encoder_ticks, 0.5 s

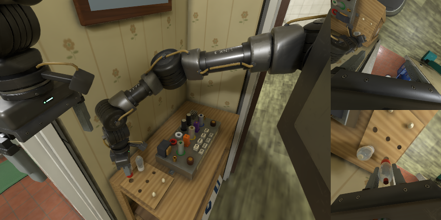R joints 80 6 -113 56 -64 4 115, 603 -127 100, 1 0 -100, -48 87 0, 35. L joints 121 3 -111 78 -78 34 163, 559 62 453, 0 0 -100, 0 100 0, 110. Torso joints 876. Base. Camera 308 203 671, 26 -78 -58, -96 -28 -6
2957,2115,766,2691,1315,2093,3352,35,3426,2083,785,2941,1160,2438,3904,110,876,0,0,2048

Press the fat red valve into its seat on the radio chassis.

3094,2274,783,3003,1253,2089,3423,25,3429,2082,785,2939,1159,2440,3903,110,874,0,0,2048
